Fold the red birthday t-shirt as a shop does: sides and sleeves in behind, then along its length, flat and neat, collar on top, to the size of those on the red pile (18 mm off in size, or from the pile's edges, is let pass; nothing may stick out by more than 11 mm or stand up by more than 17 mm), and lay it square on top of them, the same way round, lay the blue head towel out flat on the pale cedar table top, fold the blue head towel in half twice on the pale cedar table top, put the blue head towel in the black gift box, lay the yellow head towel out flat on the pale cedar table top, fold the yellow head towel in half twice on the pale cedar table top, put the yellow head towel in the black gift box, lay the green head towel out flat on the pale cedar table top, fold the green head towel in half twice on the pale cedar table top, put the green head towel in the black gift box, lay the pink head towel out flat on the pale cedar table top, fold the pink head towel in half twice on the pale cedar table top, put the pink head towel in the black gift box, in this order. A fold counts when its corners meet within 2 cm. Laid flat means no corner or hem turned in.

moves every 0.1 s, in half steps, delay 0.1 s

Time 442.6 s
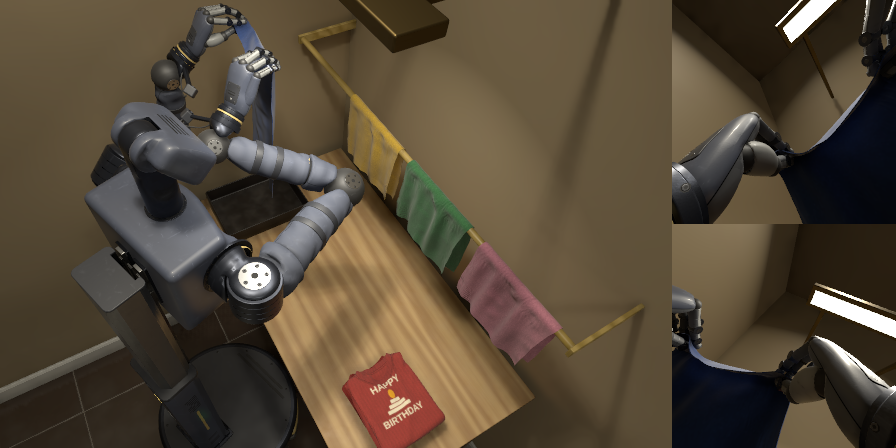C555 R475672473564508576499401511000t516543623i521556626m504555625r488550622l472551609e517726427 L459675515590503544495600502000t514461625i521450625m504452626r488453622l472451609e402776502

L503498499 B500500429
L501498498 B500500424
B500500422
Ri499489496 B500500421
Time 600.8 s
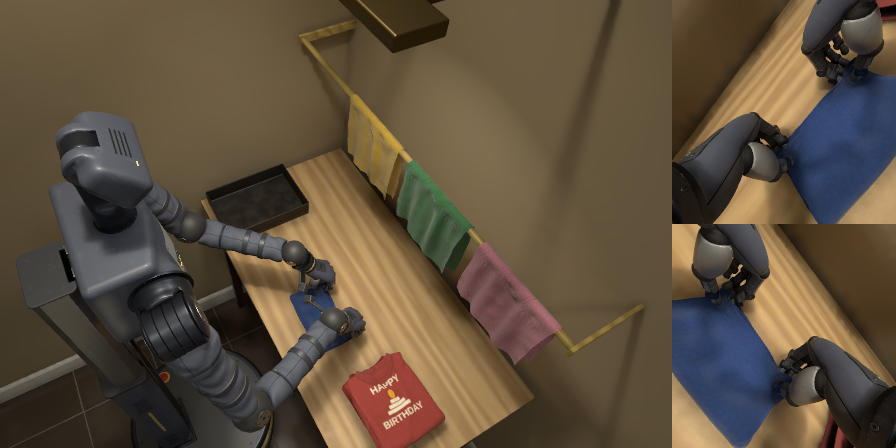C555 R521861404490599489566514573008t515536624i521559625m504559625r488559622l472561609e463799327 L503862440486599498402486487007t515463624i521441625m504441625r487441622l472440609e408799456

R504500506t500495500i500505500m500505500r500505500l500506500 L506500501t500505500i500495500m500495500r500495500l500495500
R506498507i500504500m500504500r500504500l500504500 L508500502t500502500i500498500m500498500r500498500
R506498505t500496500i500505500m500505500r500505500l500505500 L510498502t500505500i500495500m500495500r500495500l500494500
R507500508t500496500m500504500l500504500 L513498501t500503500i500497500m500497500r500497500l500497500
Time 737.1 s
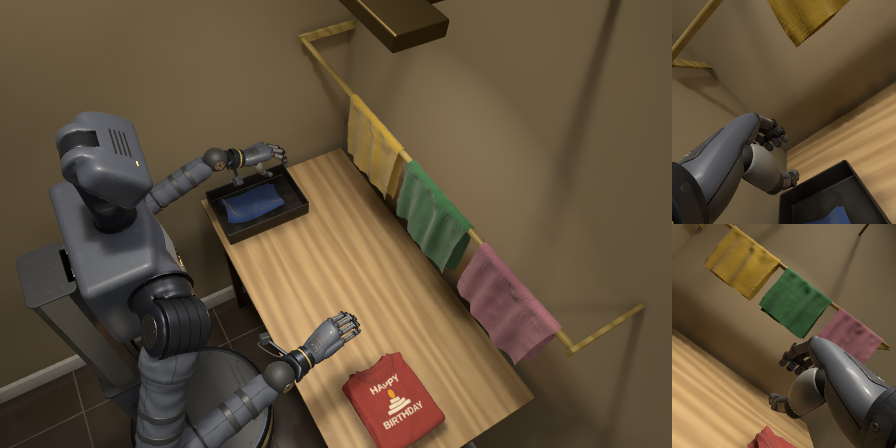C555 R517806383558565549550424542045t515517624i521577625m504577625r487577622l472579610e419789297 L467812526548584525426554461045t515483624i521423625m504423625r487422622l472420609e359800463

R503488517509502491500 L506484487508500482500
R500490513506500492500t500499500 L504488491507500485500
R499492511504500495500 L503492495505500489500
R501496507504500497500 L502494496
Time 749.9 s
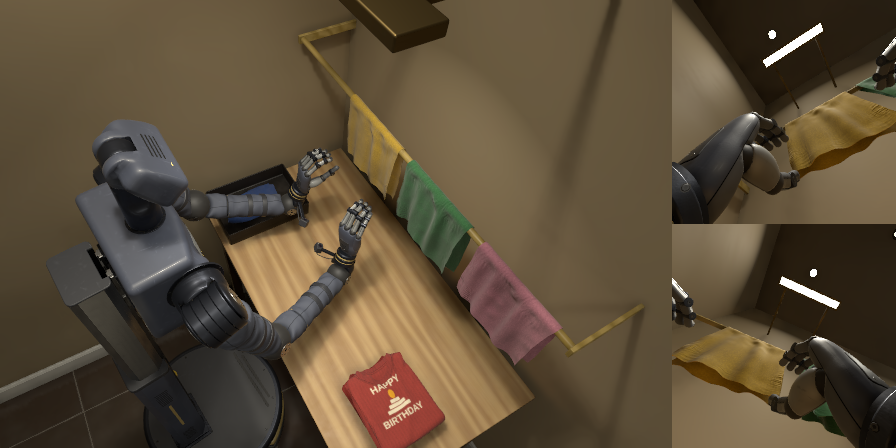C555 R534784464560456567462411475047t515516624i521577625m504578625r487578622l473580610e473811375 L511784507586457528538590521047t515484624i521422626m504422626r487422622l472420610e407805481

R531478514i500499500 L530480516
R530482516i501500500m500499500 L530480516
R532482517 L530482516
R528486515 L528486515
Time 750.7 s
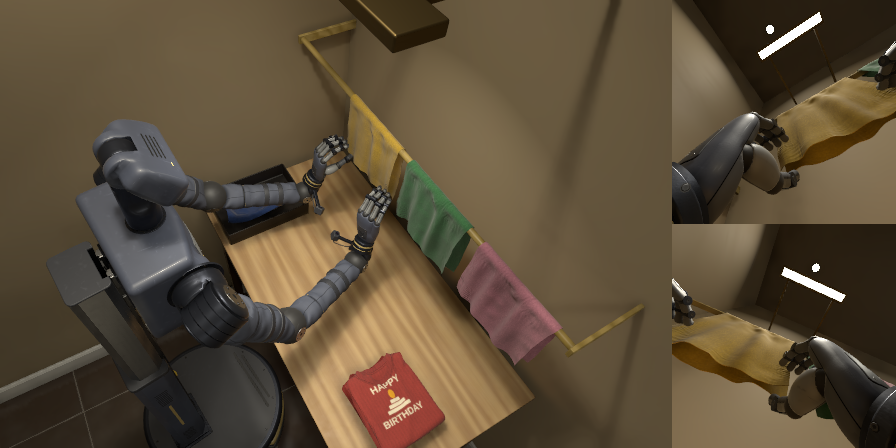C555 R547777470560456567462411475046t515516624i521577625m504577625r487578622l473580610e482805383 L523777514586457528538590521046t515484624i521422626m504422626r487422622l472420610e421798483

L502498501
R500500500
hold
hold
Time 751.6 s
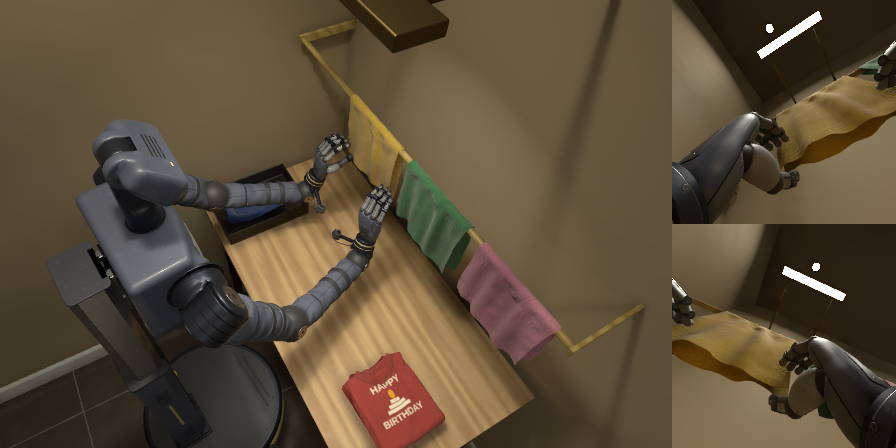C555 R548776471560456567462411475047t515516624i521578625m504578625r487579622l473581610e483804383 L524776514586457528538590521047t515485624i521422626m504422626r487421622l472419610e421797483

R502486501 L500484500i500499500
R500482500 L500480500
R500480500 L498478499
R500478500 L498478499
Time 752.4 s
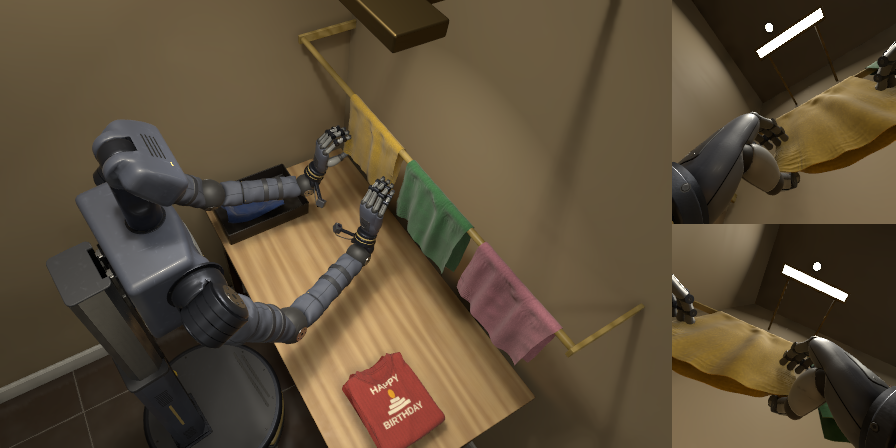C555 R548769471561456566462411475049t515515624i521579625m504579625r487580622l473582610e482805382 L524769514586457528538590521050t514486624i521421626m504420626r487420622l472418610e419798485

R498490499 L500492500
L500494500
hold
hold
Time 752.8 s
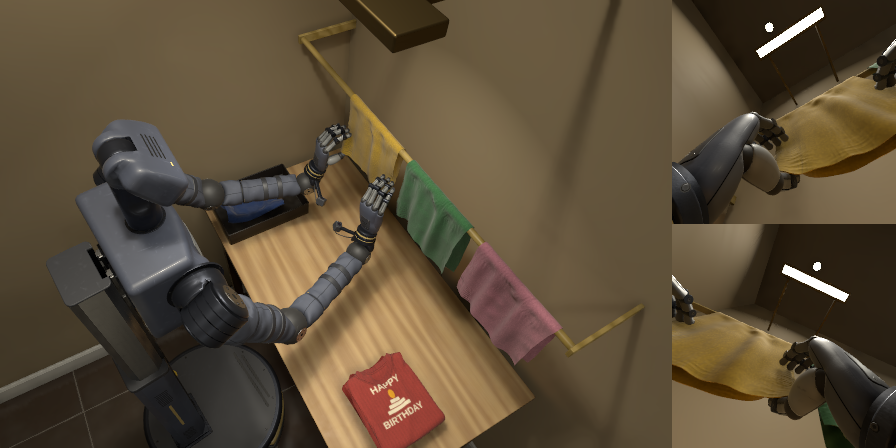C555 R548767471561456566462411475049t515515624i521579625m504579625r487580622l473582610e482805382 L524767514586457528538590521050t514486624i521421626m504420626r487420622l472418610e418798485

hold
hold
hold
L499498497
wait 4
R497500496 L496500498
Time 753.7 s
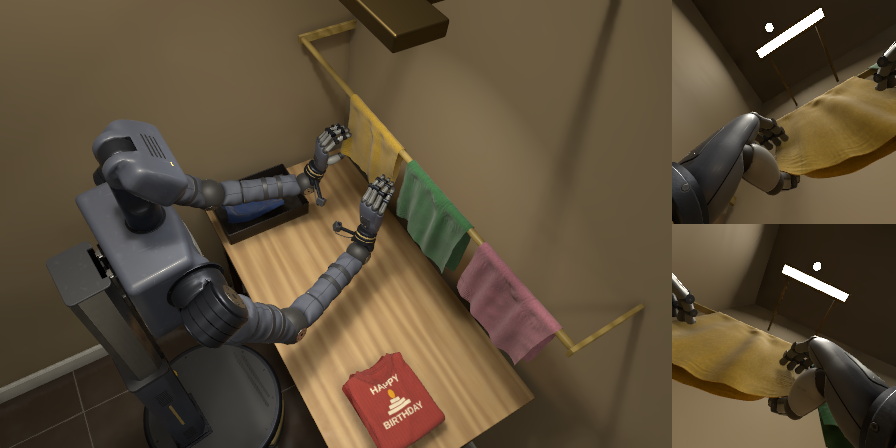C555 R548767471561456566462411475049t515515624i521579625m504579625r487580622l473582610e482805382 L524767514586457528538590521050t514486624i521421626m504420626r487420622l472418610e418798485

R494498495r500499500l500499500 L493500497t501499500m500501500r500501500l500501500
R490498493 L487500494
R484498492t500501500r500497500l500498500 L484500492i500501500r500503500l500503500
R480498491t501506500i500497500m500499500r500494500l500495500 L482500492497500501500t500499500m500501500r500501500l500501500
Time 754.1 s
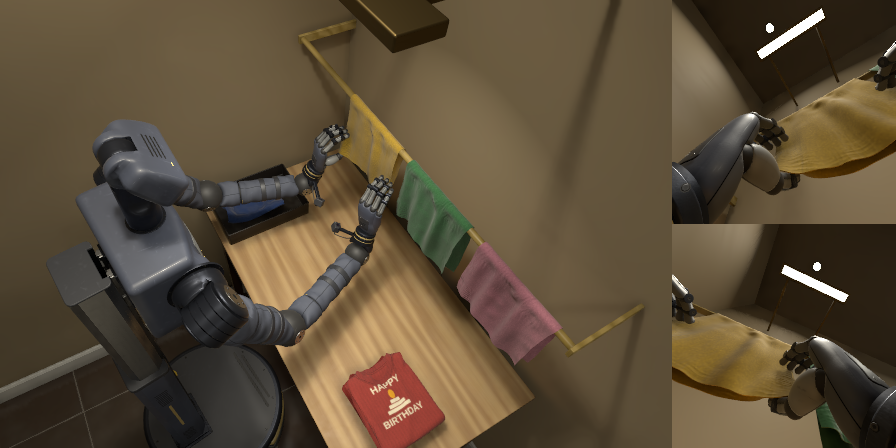C555 R546767470561456566462411476050t515515624i521579625m504579625r487579622l473581610e481806380 L521767513586457528538590521049t515485624i521421626m504421626r487421622l472419610e415800485

R479498488502498501500t501511499i499495499m500497499r500495500 L480498491r500502500l500502500
R481498489t501516498i499492499m500495499l500496500 L480498491500500500500i500501500m500501500r501500500l500499500
R484500492i500493499r500498500 L482498492r500502500l500502500
R487500494t500504499i500497500m500498500r501500500l500500499 L487500494t500499500r500499500l500499500
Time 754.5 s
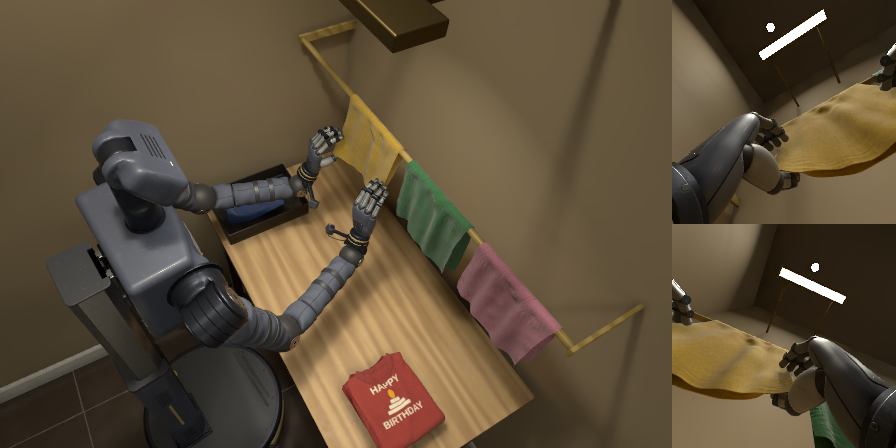C555 R542767468560456567463411475029t516529623i521572624m504575624r487574622l473576610e477809378 L518767511586458528538590520047t515484624i521422626m504422626r488423622l472420610e410803484

R491500496t500492502i500503501m500501501r500503500l500503500 L491500496r500499500
R495500497t499486502i500506501m500503501r500504500l500504500 Lr500499500l500499500
Ri500506501r500504500
Rr500502500l500502500
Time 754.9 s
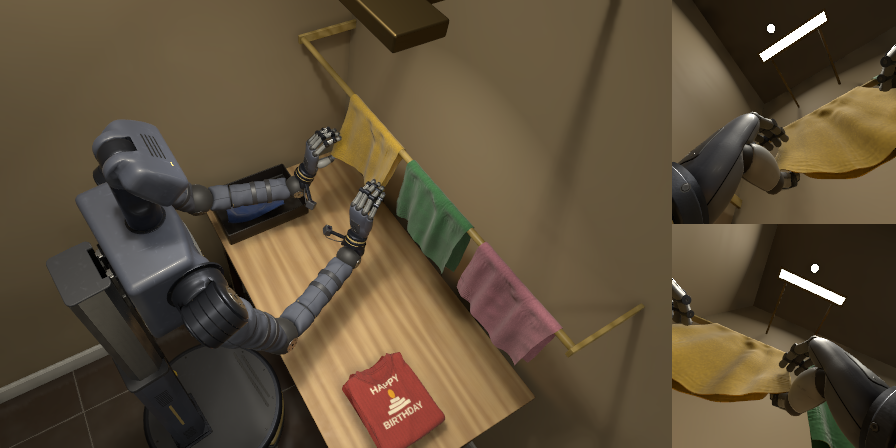C555 R540767467560456567463411475043t515519624i521576625m504577625r488577622l473579609e476809377 L516767510586458528538590520046t515484624i521422626m504422626r488422622l472420610e409803484

Rl500501500
hold
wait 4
R500502500t500502500i500498500m500498500r500498500 L500502500t500499500i500502500m500502500r500502500
R498504499t500504500m500499500r500494500l500494500 L498506499t500497500r500506500l500506500
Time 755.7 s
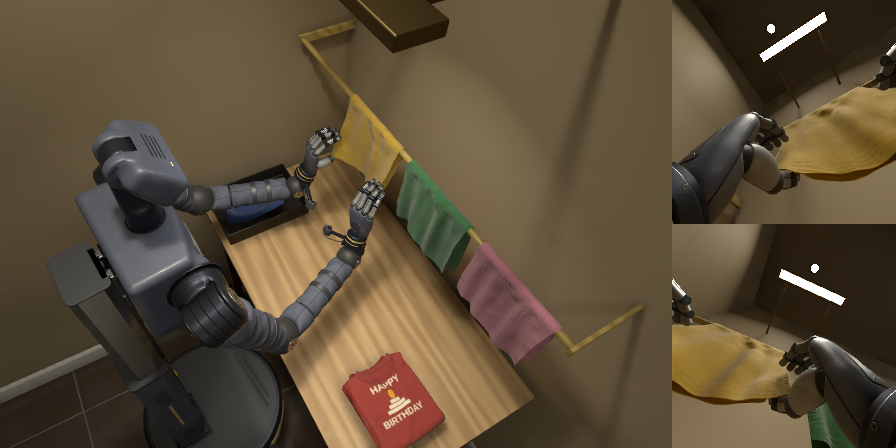C555 R540767467560456567463411474046t515517624i521577626m504577625r488578622l472580609e476809377 L516767510586458528538590520046t515484624i521422626m504422626r487422622l472420610e409803484

R496506498t501508499i500495499m500498500r500494500 L499506497t500493499i500504499m500502499r500506500
R496508498t500504500i500494500m500495500r500495500l500496500 L499506497t500495500i500506500m500506500r500505500l500504500
R498506499t500503500i500495500l500497500 L498506499t500496500r500503500l500503500
R498506499t500502500i500496500m500495500r500496500l500496500 L498508499t500497500i500504500m500505500r500504500l500504500
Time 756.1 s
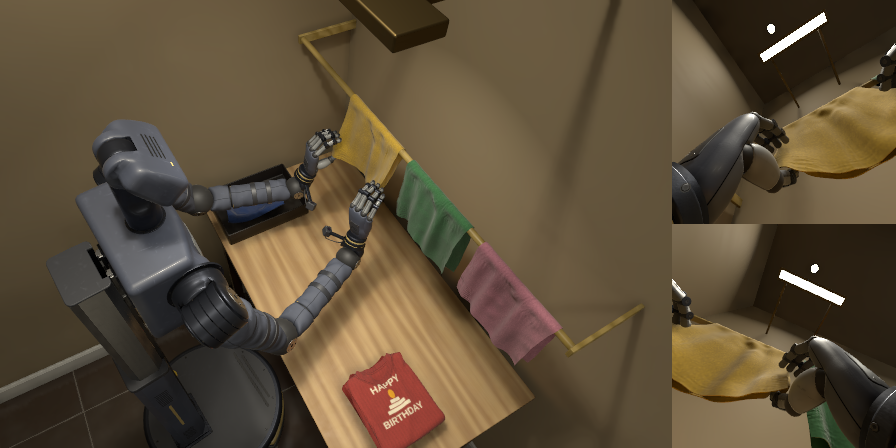C555 R540768467560456566463411474036t515523624i521573625m504575625r488572622l472574609e476809377 L516768510586458528538590520038t515479624i521426625m504425625r488428622l472425610e409803483

R498506499t500503500i500496500m500495500l500496500 L498508499t500497500i500505500m500505500l500505500
R496506498t500503500i500495500m500495500r500495500l500495500 L498506499t500497500i500506500m500505500r500505500l500505500
R496506498t500503500i500496500m500495500 L498506499t500497500m500505500
R496506498t500503500i500495500m500495500r500495500l500495500 L499506497t499497500i500505500m500505500r500505500l501505500
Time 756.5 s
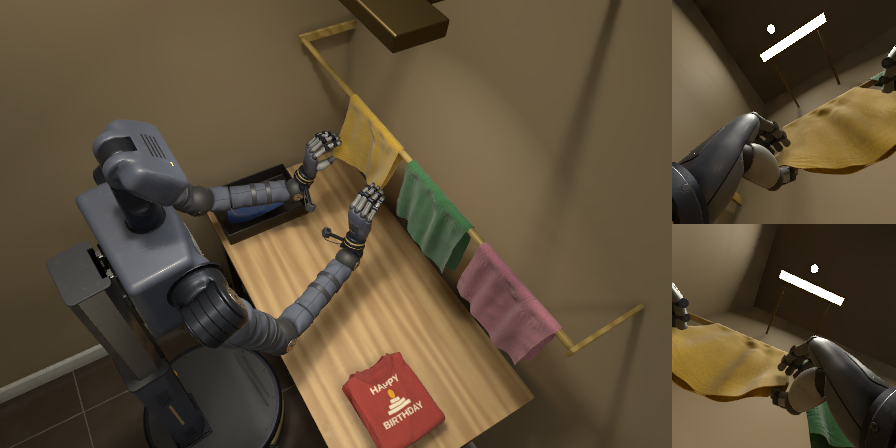C555 R539769466560456567463411475026t515525624i521566626m504567625r488567622l472569609e475810376 L516770510586458528538590520026t516475624i521434626m504433626r488433622l472431610e409804483

R498506499t500503500m500496500 L499506497t499496500m500504500
R498506499499500497500t500503500i500495500m500495500r500495500l500495500 L498506499t500496500i500505500m500505500r500505500l500505500
R496506498t500504500 L498506499t500496500
R496506498t500504500i500495500m500495500r500495500l500495500 L498506499t500496500i500505500m500505500r500505500l500505500
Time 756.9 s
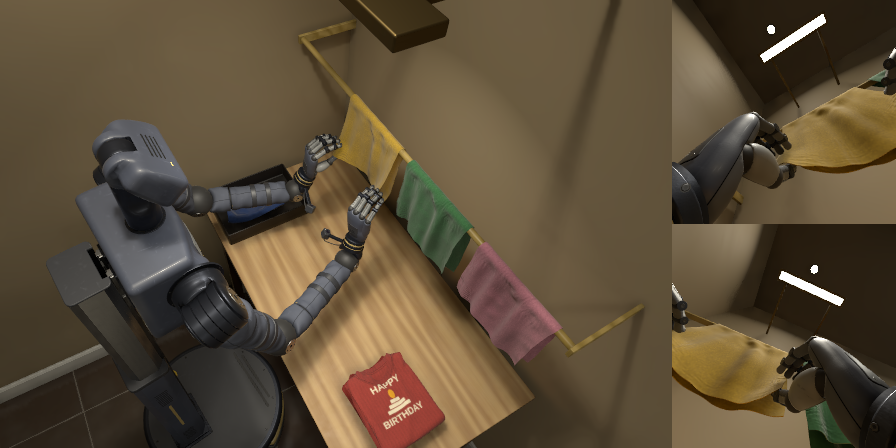C555 R539771466560456567462411475017t515529624i521561626m504561625r488561622l472564610e476810376 L516771510586458528538590520017t515471624i521439626m504439626r488439622l472437610e409804483

R498508499t500504500 L498506499t500496500
R498508499t499504500i500494500m500495500r500495500l500494500 L498508499t500496500i500506500m500506500r500506500l500506500
R498506499t499504500i500494500m500495500r500495500l500494500 L499508497501500498500t500496500i500506500m500506500r500506500l500506500
R498506499t500504500i500494500m500495500r500495500l501494500 L499506497t500496500i500506499m500506499r500506500l500506500
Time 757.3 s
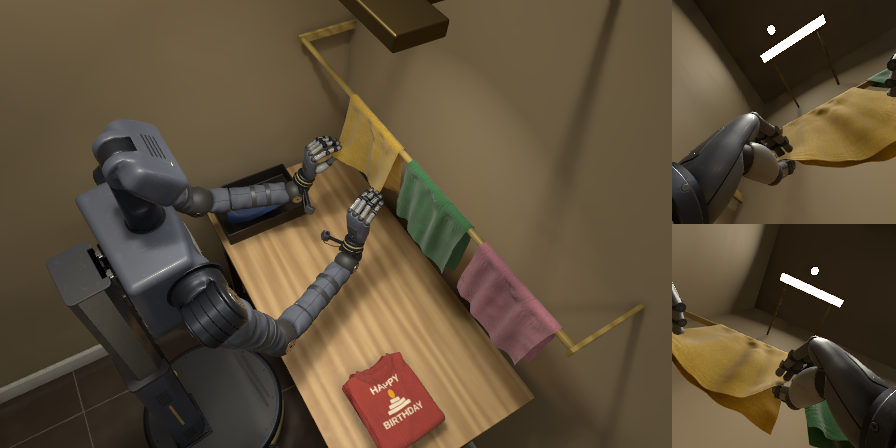C555 R539772466560456567462411475009t515533624i521557626m504557625r488557622l472559610e475810376 L515772509586458528538590520008t515467624i521443626m504443626r488443622l472441610e409804482

R498504499t500504500i500494499m500495500r500495500l501494500 Lt500496500i500507499m500506499r500506500l500506499
Rt500504500i500494498m500494500r500495500l500494500 Lt500495500i500506499m500506500r500506500l500506499
Rt500505500m500494499r500495500 Lt500494500i500506499
Rt500506500m500495499 Lt500492499
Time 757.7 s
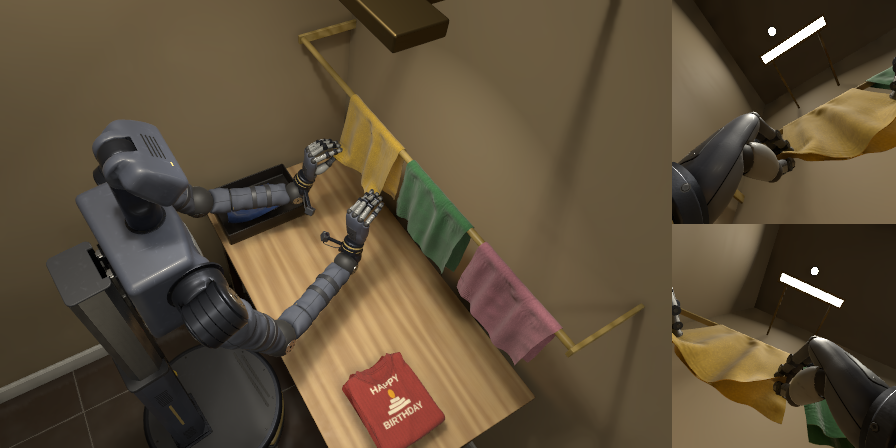C555 R538773466560456567462411475001t515536625i521551626m504552626r488551622l472551610e475810376 L515773509586457528539590520001t515465625i522448626m504449626r487451622l472449609e409804482

Rt501506498i500497499m501497498 Lt500492498i499505498m501504498
Rt501511496i499494498m501496498 Lt501486496i499508497m501506497
Rt501512496i499493498
hold
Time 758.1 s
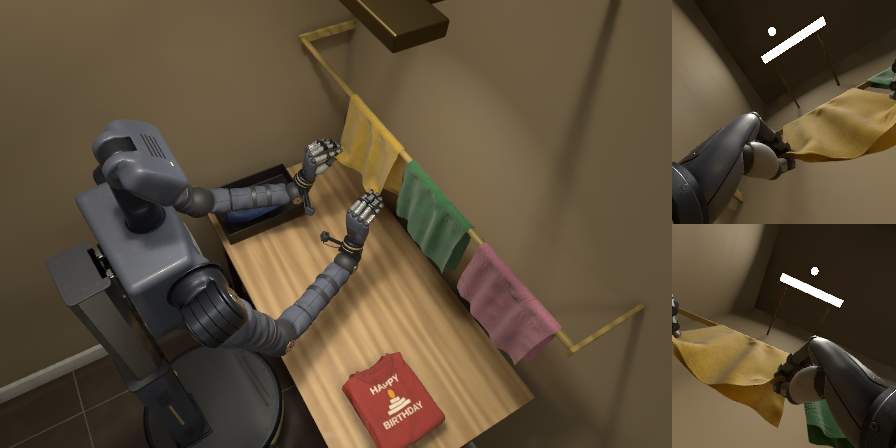C555 R538773466560456567462411475000t515536625i521550625m504549626r488547622l472549610e475810376 L515773509586457528539590520000t515465626i522451625m504450627r487453622l472451609e409804482

Rt501511497
hold
hold
hold
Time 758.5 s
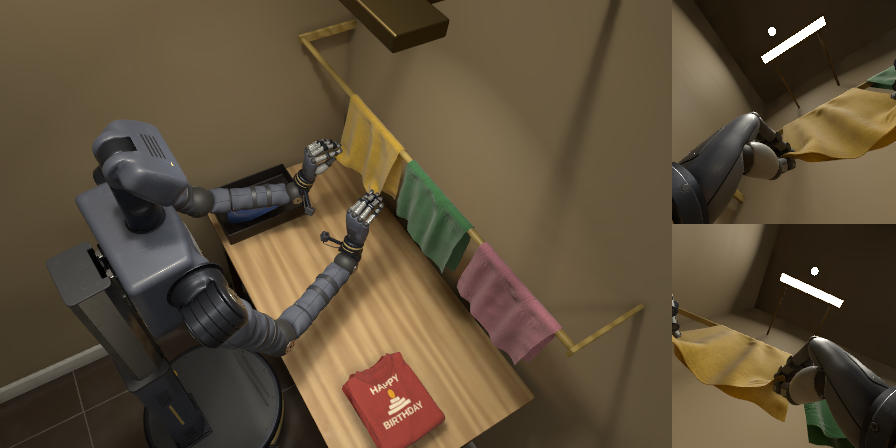C555 R538773466560456567462411475000t515536625i521549625m504549626r488547622l472549610e475810376 L515773509586457528539590520000t515465626i522451625m504450627r487453622l472451609e409804482

hold
hold
hold
hold
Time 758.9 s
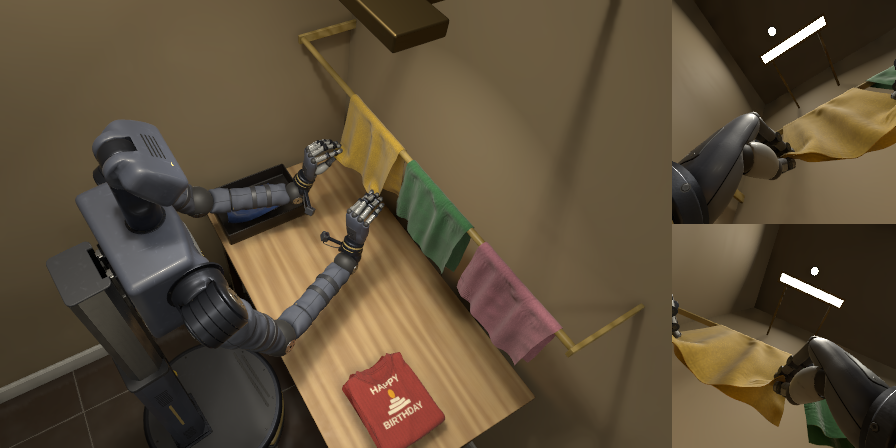C555 R538773466560456567462411475000t515536625i521549625m504549626r488547622l472549610e475810376 L515773509586457528539590520000t515465626i522451625m504450627r487453622l472451609e409804482

hold
hold
hold
hold
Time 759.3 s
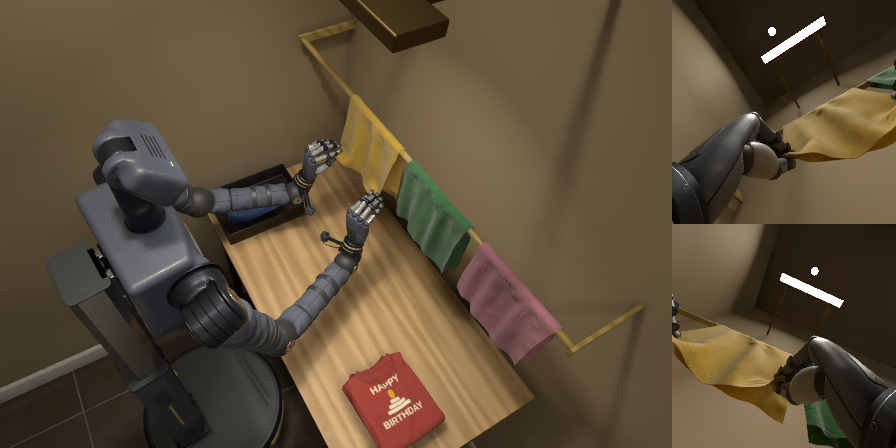C555 R538773466560456567462411475000t515536625i521549625m504549626r488547622l472549610e475810376 L515773509586457528539590520000t515465626i522451625m504450627r487453622l472451609e409804482

hold
hold
hold
R498500499 L498500499
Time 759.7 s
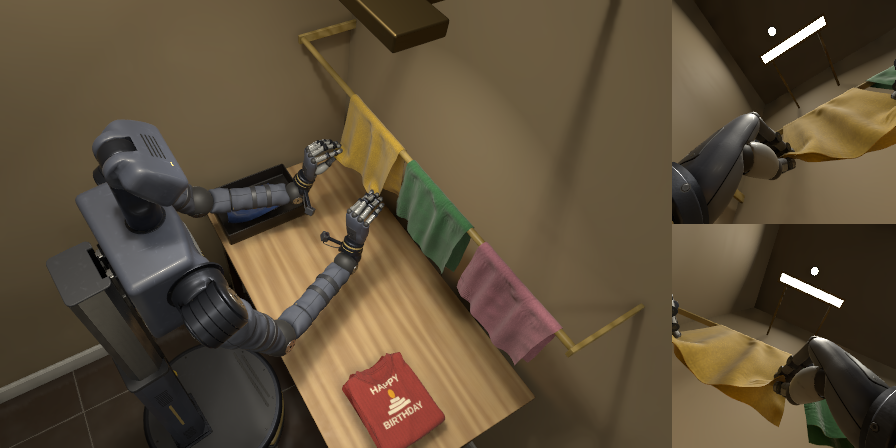C555 R538773466560456567462411475000t515536625i521549625m504549626r488547622l472549610e475810376 L515773509586457528539590520000t515465626i522451625m504450627r487453622l472451609e409804482

R495500497 L495502497
R491500496 L491502496
R490502493 L489502495
R488502492 L486502496
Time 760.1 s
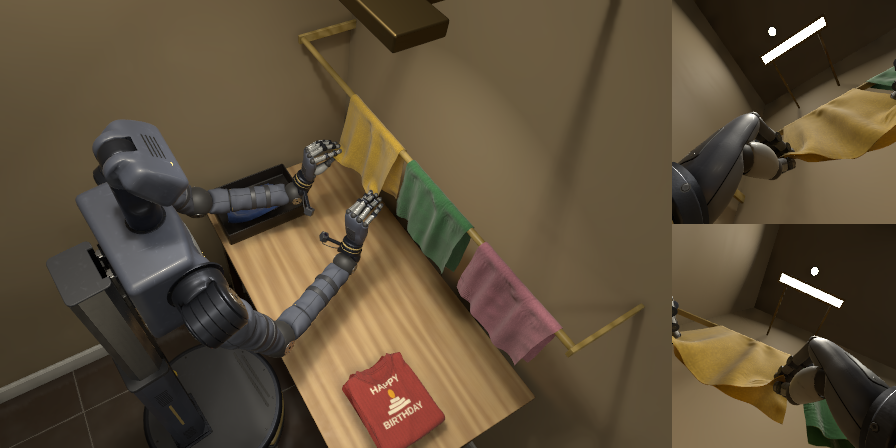C555 R537773465560456567462411475000t515536625i521549625m504549626r488547622l472549610e474810375 L514773509586457528539590520000t515465626i522451625m504450627r487453622l472451609e408804482

R486502491 L485504495
R485502491 L484504492501500503500
R485502491 L482506492
R485502491499502502500 L482508492
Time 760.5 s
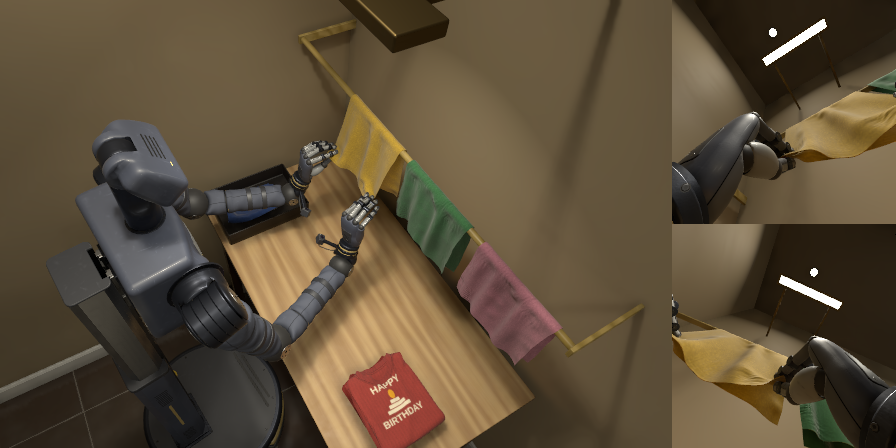C555 R534774464560456567462411475000t515536625i521549625m504549626r488547622l472549610e472812373 L511773507586457528538590521000t515465626i522450625m504450627r487453622l472451609e405806482

R485502493 L484510492
R487502494 L485510495
R489502495 L486502496
R492502494 L491500496
